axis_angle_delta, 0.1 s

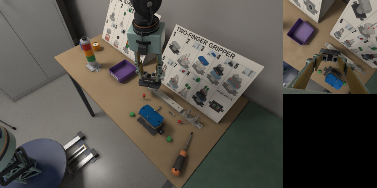R 799 -374 153, 8 -3 -100, 49 -87 6, 63. Base. Camera 428 -722 687, 40 44 -80, 73 -69 -1

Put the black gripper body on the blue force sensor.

position: 0.1 -4.7 2.6; rotation: -0.11 -0.28 -0.95 8.4; gripper: 5.3
base: 0.0 0.0 0.0
